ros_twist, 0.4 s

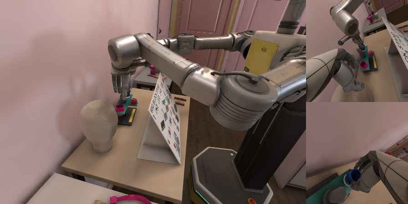R 795 -35 158, -1 0 -100, 44 -90 0, 38, tips 14 23 134, 26 77 135, 6 78 135, -11 72 131. L 733 224 258, 3 1 -100, -45 90 -1, 55, tips 13 -15 134, 25 -86 136, 6 -87 136, -11 -87 131. Base. Camera 556 786 558, 7 -86 -50, -99 -11 5

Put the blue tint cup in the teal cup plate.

right_twist: {linear: {x: -0.001, y: -0.003, z: -0.035}, angular: {x: 0.00, y: -0.02, z: 0.00}}
right_gripper: {position: 0.024}
right_thumb: {thumb_x: 0.000, thumb_y: 0.000, thumb_z: 0.000}
right_index: {index_x: 0.000, index_y: 0.000, index_z: 0.000}
right_middle: {middle_x: 0.000, middle_y: 0.000, middle_z: 0.000}
right_ring: {ring_x: 0.000, ring_y: 0.000, ring_z: 0.000}
left_twist: {linear: {x: 0.000, y: 0.000, z: 0.000}, angular: {x: 0.00, y: 0.00, z: 0.00}}
left_gripper: {position: 0.055}
left_thumb: {thumb_x: 0.000, thumb_y: 0.000, thumb_z: 0.000}
left_index: {index_x: 0.000, index_y: 0.000, index_z: 0.000}
left_middle: {middle_x: 0.000, middle_y: 0.000, middle_z: 0.000}
left_ring: {ring_x: 0.000, ring_y: 0.000, ring_z: 0.000}
cmd_vel: {linear: {x: 0.000, y: 0.000}, angular: {z: 0.000}}
